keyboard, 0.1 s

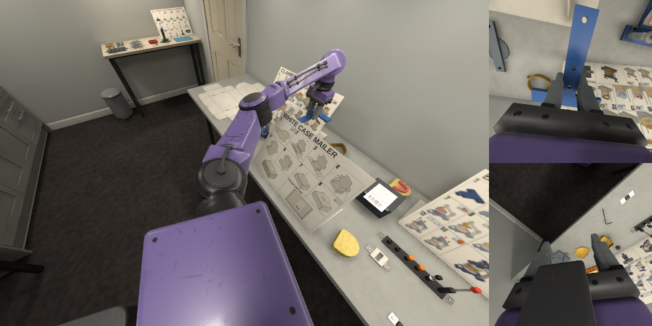R 445 322 -365, 0 100 0, 2 0 100, 73. L 309 446 631, 0 100 0, -51 0 86, 27. Base. Head 74 52. Camera 674, 0 79 62, 100 0 0

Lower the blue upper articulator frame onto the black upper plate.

L> a18 f1 w17 x27
